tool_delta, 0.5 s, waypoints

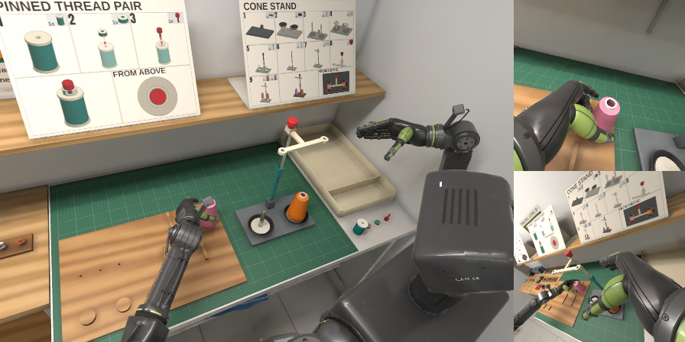R 395 499 657, -83 42 -38, -42 0 91, 96, tips 15 -12 123, 21 106 124, 4 106 125, -13 107 122, -28 104 102. L -56 798 607, 50 67 55, 74 0 -68, 57, tips 15 2 125, 15 -96 126, 7 -43 74, -10 -40 66, -21 -39 60. Base. Camera 1681, 10 70 71, 99 -14 0

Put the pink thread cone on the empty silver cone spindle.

R500500500t500500500i500500500m500500500r500500500l500500500 L503500510501500501500t500500500i500500500m500500500r500500500l500500500 B500500500
